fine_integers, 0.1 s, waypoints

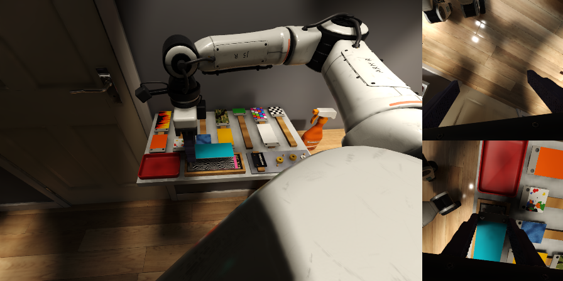R 415 -218 87, 0 0 -100, 81 -59 0, 55. L 405 245 254, 0 0 -100, 0 100 0, 128. Base. Head -40 46. Camera 131 -52 459, 53 -45 -72, -65 -76 0
41521,-21833,8676,28019,14188,58,5544,40507,24544,25382,15,-31412,5,12800,0,0,0,-7056,8014

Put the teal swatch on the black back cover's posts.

41522,-21833,7476,27980,14187,-36,4444,40529,24536,25443,10,-31419,2,12800,-8,-30,8,-7054,8013
